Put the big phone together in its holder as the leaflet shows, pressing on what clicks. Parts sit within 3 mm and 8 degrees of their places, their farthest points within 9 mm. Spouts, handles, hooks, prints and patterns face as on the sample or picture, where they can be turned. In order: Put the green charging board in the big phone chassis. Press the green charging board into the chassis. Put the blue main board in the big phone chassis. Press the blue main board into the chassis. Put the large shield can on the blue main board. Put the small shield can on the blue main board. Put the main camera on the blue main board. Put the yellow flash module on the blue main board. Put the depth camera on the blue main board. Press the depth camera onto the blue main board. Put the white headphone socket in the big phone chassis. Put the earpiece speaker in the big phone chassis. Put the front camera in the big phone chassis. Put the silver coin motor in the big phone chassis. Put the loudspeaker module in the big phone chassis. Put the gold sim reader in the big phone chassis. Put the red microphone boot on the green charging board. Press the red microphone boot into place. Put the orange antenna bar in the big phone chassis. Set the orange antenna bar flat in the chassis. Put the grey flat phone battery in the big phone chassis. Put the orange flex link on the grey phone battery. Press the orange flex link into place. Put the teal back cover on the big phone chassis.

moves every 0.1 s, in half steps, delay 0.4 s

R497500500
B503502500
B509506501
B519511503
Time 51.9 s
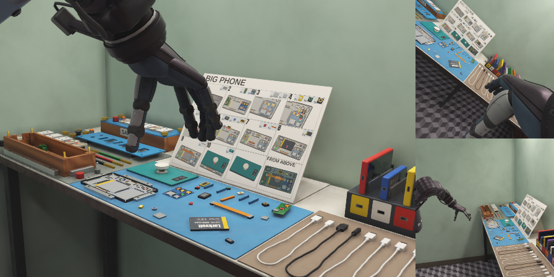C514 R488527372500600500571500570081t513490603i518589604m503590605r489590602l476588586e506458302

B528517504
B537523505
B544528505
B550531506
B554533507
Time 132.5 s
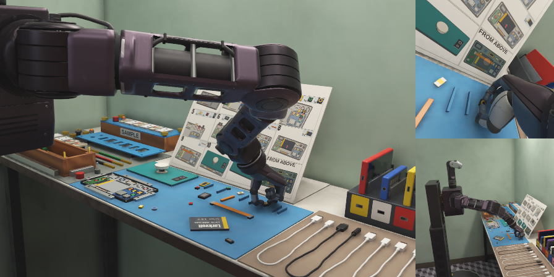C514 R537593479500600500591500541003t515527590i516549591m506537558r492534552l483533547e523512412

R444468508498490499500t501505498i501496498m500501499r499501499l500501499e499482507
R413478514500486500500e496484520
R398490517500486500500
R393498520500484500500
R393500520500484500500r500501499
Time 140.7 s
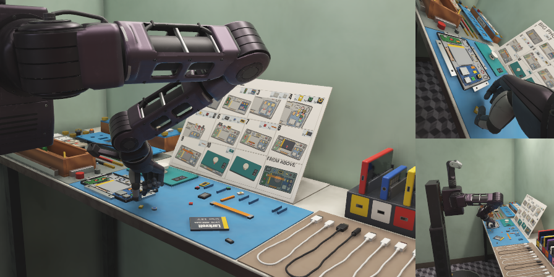C514 R466588474500600500526500597008t515525590i515554592m506537562r492534555l482533550e514505437

Re502508494
hold
R499500502
hold
hold
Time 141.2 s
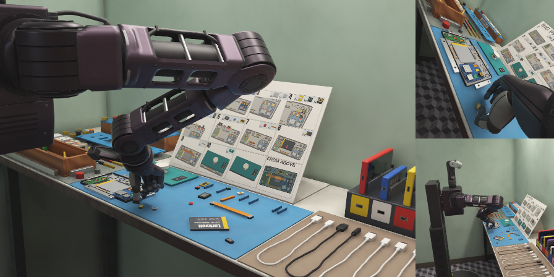C514 R466589473500600500523500597008t515525590i515554592m506537562r492534555l482533550e516509434

R497504500e505508494
R497508500500498500500e506520487
R499512502e504526485
R499512502e506522487
R498512499e501518493
R497508500
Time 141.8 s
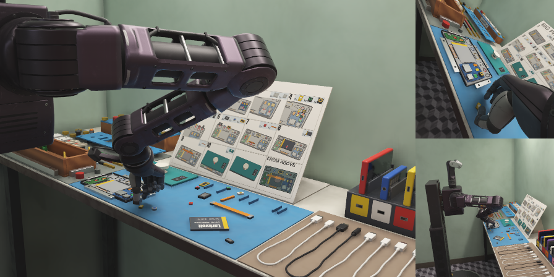C514 R466589473500600500523500597008t515525590i515554592m506537562r492534555l482533550e516510433

R497506500
hold
hold
hold
Rt500505500i501495500
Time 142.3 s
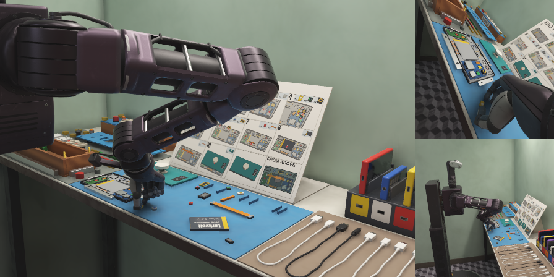C514 R466592473500600500523500597008t515525590i515554592m506537562r492534555l482533550e517515430

hold
Ri501495500
Ri500495500
Rt500498499i500498499
Rt500501498i500496497m500500498r500500498l501500499
Rm500500497l501500498
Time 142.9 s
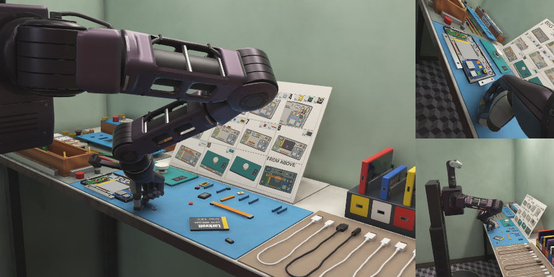C514 R466593473500600500523500597002t515529590i515550592m506537562r492534555l482533550e517515430

Rt501505499i501496499r500500497
Rm500500497l500500498
Rr500500498l500500498
Rm500500497r500500498
R497494500
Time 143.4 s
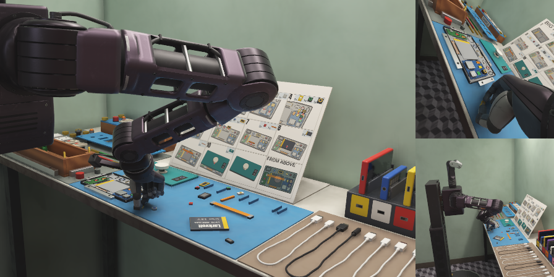C514 R466593473500600500523500597003t514527590i515548591m506537560r492533554l482533548e517515430

R497480500t500504498m500500497r500500498l500501498
R495472512500508500500
R489476530500522500500
R482484547500532500500e470500555
R478492555500536500500t501504498r500501499l500500499e457494571
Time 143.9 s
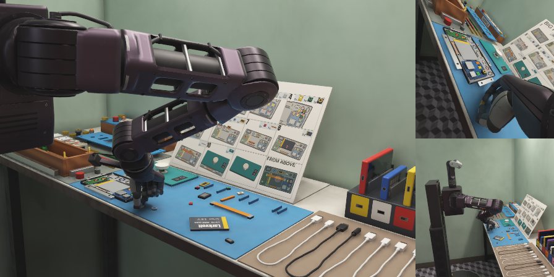C514 R466591473500600500523500597002t515528591i516548592m506537556r492533551l482533546e517515430

R477496559500538500500e446488578
R479498557501538498500e438478578
R480500553501534498500e440472570
R483502546500530500500r500501499e443476557
R485508534500524500500e457492540
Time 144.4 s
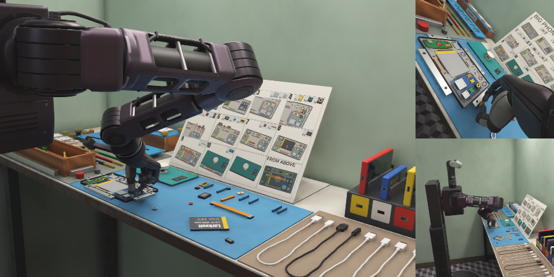C514 R463587483500600500545500589002t515528591i516548592m506537555r492534549l482534544e511513440

R492510522500516500500e474502522
R494510511500508500500e484504513
R497506503e487496510
R500504500e487486510
Re491486508
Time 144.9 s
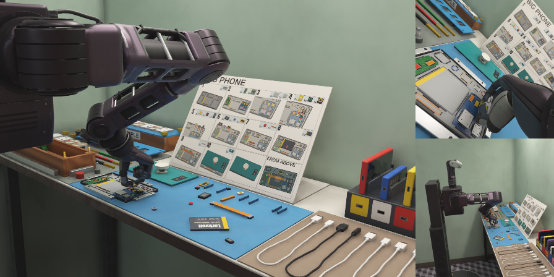C514 R459588494500600500567500574002t515528591i516548592m506537555r492535548l482534544e497508456

R497502500
hold
R498500499
hold
hold
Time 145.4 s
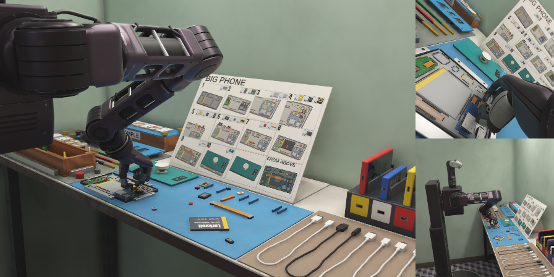C514 R459590495500600500569500573002t515528591i516548592m506537555r492535548l482534544e494506459

hold
hold
R500500500498498499500
R501502498
R500504500500498500500
R498504499
R498504499
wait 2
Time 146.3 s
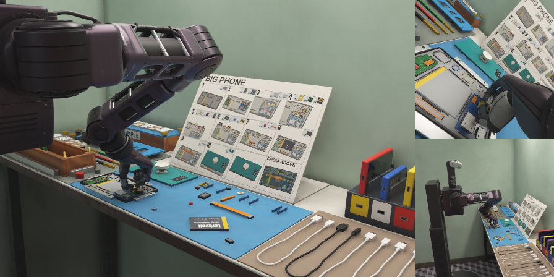C514 R459590495500600499568500573002t515528591i516548592m506537555r492535548l482534544e494506459

R499504502t501506497i500495497
R499510502t502511494i502490494r499500501l500500501
R498516499t502517490i503486490r499501500
R497522500m500500499l500501500e493510505
R497526500t502517491i499486491r500501499l500501499
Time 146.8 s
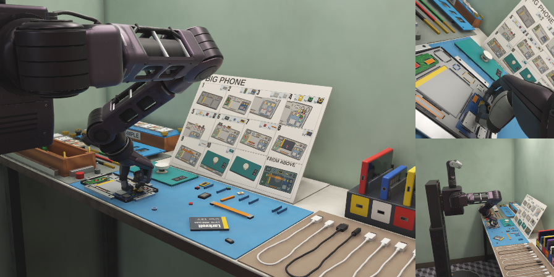C514 R459591495500600500568500573002t515528590i516548592m506537555r492535548l482534544e494507459

R498530499m500501499
R501530498t503516493m500501499r500500499
R501528498
R501518498
R501508498
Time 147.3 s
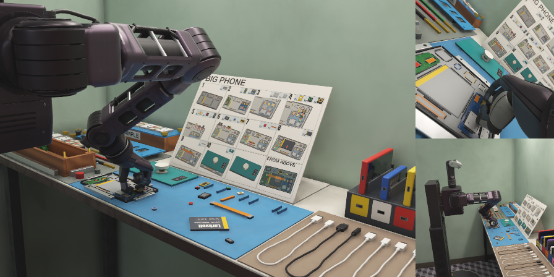C514 R459592495500600501568499574003t514528588i516549590m506537554r491536548l481535544e493508460

R500502500498500499500
R500498500
R498498499
R500498497
hold
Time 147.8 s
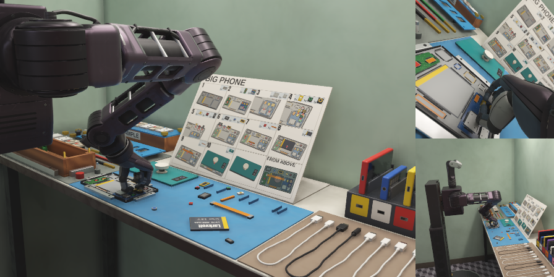C514 R459592495500600500568500574003t514528589i516548590m506538553r491536547l481535543e494508459

hold
Rt502517491i502485490
hold
Rt502513493i502488492
R500500500t500504498i500495498
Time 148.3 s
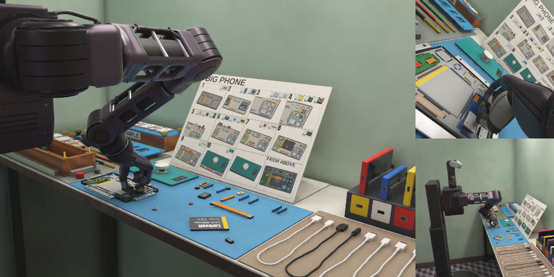C514 R459591495500600500568500574003t514528590i516548592m506538553r491536547l481535543e494507459

Rt500499500i500501500
Rt500497500i500503500
Ri500503500
Ri500503500
Rt501500500i500502500m500499504r500499504l500500501
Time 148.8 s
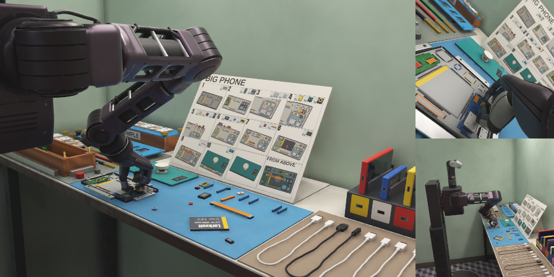C514 R459591495500600500568500574003t514528590i515548592m506538553r491536547l481535543e494507459

R497498500m500498506r500499503l501498503
R497496500t500501500m500499506r500499506l501497504
R497494500t500501500i499500500m500500505r500499504l501498504
R498494499r500499504l500500503
Rm499500502r500500502l500500502
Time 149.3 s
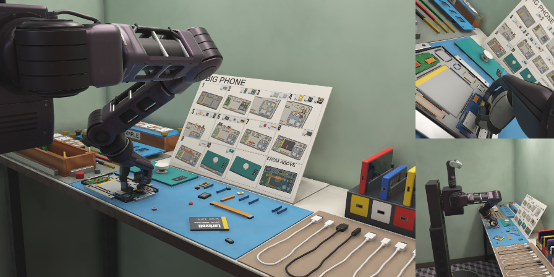C514 R459591495500600500568500574007t514525590i516552592m506537555r491535549l481535544e494507459

hold
Rm500500501r500500501l500500501
Rm500500501
hold
hold
R502492501500496500500i500501500
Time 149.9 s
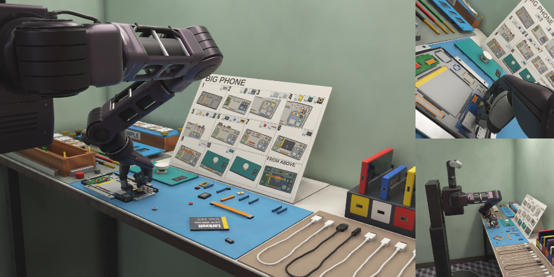C514 R459590495500600500568500574005t515526590i515552592m505536562r491534555l482533549e494506459

R510484503500490500500
R529482506500482500500
R547486505500474500500
R560492508500466500500e561494442
R566496511500464500500e572512425
R571498512500464500500e566520423
R571500512500462500500e555514424
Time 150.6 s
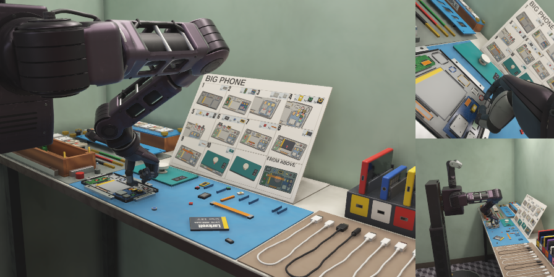C514 R463588496500600500561500580006t515526590i515553592m505536562r491534555l482533550e497503457

R569500513500462500500e546514432
R568500512500464500500e535512438
R568498512500464500500e526502449
R566502511500462500500e516498464
R568500512500462500500
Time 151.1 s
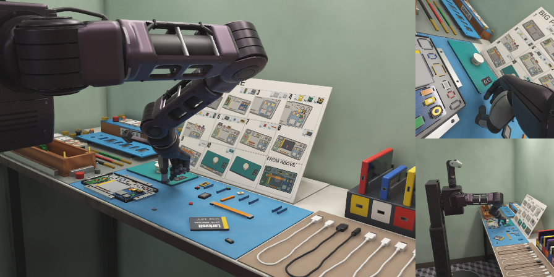C514 R481587499500600500531500595006t515526590i515553592m505536562r491534555l482533550e513504439

R564500511500462500500e496466505
R545498511500470500500e484458526
R534496510501482498500e483466527
R529494509503488497500e500500500
R525498505501488498500e516536474
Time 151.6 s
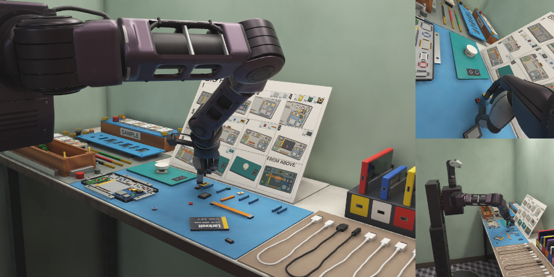C514 R500587502500600499498501600006t515526590i515553592m505536562r491534555l482533550e518503429

R523500501500486500500e521554465
R527500504500482500500e516564464
R536500506500478500500e509564476
R532504505500480500500e502552488
R520506504500486500500
